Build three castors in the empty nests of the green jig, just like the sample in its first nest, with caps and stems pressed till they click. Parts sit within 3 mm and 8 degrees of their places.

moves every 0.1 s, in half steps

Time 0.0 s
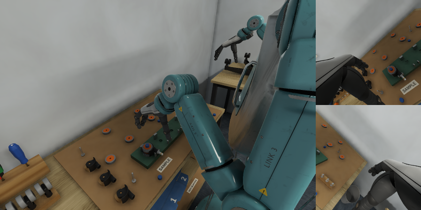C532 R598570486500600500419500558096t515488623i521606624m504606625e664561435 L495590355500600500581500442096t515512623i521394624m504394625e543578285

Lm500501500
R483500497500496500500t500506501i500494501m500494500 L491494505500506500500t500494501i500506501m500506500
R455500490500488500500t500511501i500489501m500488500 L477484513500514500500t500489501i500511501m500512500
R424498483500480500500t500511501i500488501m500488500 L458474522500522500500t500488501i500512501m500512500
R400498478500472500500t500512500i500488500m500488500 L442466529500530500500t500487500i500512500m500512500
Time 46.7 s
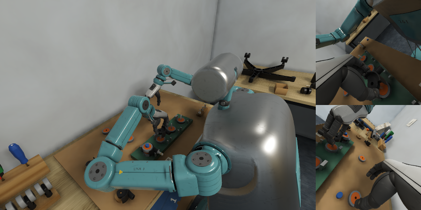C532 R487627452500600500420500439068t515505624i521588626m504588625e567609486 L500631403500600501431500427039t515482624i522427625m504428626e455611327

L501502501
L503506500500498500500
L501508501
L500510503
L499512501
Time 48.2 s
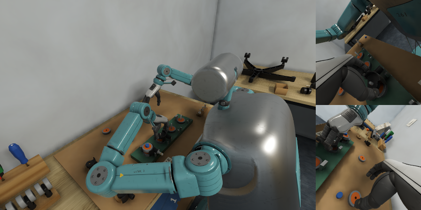C532 R487627452500600500420500439068t515505624i521588626m504588625e567609486 L500639403500600501432501427039t515482624i522427625m504428626e456615325

L500512500
L500512500t502486498i499509498m500505499
hold
hold
L500500500
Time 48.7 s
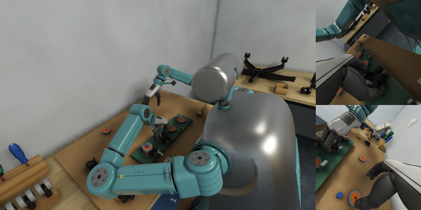C532 R487627452500600500420500439068t515505624i521588626m504588625e567609486 L500641403500600501432500427039t516482624i521428625m504429626e456616325

hold
hold
R494522505 L500502500t501491499i500505499m500502499
R488546511 Lt500499500i500501500m500501500
R484564518501502499500e504524499 Lt500501500i500499500m500499500
R482570519e503524497 Lt500501500i500498500m500498500
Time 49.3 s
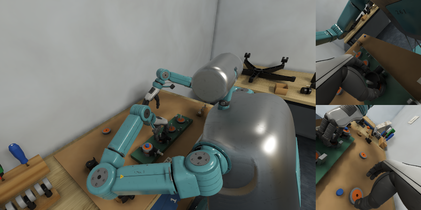C532 R485635454500600500420500440068t515505624i521588626m504588625e567613486 L500642403500600501432500427041t516484625i521427625m504428626e456617325

R485562516 Lt500502500i500498500m500498500
R490546512 Lt500502500i500497500m500497500
R493522507 Lt500507500i500493500m500491500
R497508503 L500496500t500511500i500488500m500486500
L500474500t500507500m500489499
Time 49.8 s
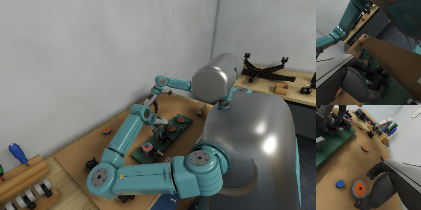C532 R483645457500600500420500440068t515505624i521588626m504588625e567617485 L500641403500600501432500427057t515490625i521418625m504418626e456616325

L496448498
L471440489
L443448477
L418462464
L405474459e499484449
